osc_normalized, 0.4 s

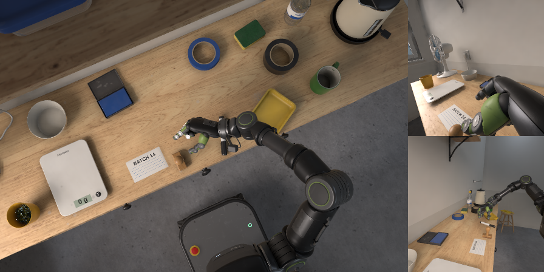R 481 -16 121, -28 77 -58, 89 43 14, 31, tips 16 18 113, 17 82 113, 6 50 71, -12 46 64, -26 44 58. Camera 352 -14 1344, 10 -5 -99, -41 -91 1

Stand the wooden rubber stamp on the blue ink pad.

[0.052, -0.034, -0.094, -0.066, 0.153, 0.407, 0.21, 0.000, 0.000, 0.000, 0.000, 0.000, 0.000, 0.000, 0.000, 0.000, 0.000, 0.000, 0.000, 0.000, 0.000, 0.000]
